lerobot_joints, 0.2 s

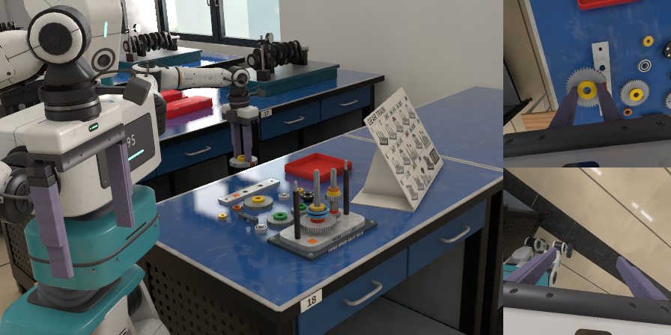R joints -3 121 33 101 -52 108 -153, 333 -384 398, 0 0 -100, 0 -100 0, 128. L joints 80 123 -91 77 -82 83 15, 86 742 110, 0 -1 -100, 88 -47 0, 40. Torso joints 357. Base. Camera 769 -944 731, -34 88 -34, 94 34 -6
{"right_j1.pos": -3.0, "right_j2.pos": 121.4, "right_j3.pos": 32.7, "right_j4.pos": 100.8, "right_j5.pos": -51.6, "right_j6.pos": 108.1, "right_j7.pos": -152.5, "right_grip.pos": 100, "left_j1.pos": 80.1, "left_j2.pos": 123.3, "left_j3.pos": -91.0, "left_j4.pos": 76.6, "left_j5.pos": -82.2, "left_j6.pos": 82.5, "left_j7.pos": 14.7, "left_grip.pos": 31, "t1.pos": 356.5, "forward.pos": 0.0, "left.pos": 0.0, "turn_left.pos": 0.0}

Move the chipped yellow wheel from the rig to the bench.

{"right_j1.pos": -3.0, "right_j2.pos": 121.4, "right_j3.pos": 32.7, "right_j4.pos": 100.8, "right_j5.pos": -51.7, "right_j6.pos": 108.2, "right_j7.pos": -152.6, "right_grip.pos": 100, "left_j1.pos": 82.3, "left_j2.pos": 121.6, "left_j3.pos": -96.9, "left_j4.pos": 68.4, "left_j5.pos": -81.4, "left_j6.pos": 79.2, "left_j7.pos": 7.7, "left_grip.pos": 22, "t1.pos": 356.6, "forward.pos": -0.2, "left.pos": 0.0, "turn_left.pos": 0.0}
